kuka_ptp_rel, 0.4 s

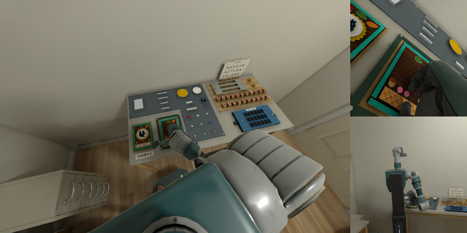R joints -24 16 -20 132 -17 -77 42, 324 -128 10, -3 1 -100, 96 -26 -4, 10, tips 17 28 107, 18 64 108, 6 43 71, -10 40 63, -22 40 57. Torso joints 786. Base. Head -28 60. Camera 109 -34 666, 44 -23 -87, -46 -89 0

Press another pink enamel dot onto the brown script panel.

PTP_REL {A1 -0.52, A2 -0.21, A3 0.10, A4 -0.96, A5 0.98, A6 -0.26, A7 -0.14}
GRIP(11.2)
SET_index({index_x 0.0, index_y 0.0, index_z -0.9})
SET_middle({middle_x 0.0, middle_y 0.1, middle_z 2.4})
SET_ring({ring_x 0.0, ring_y 0.7, ring_z 1.4})
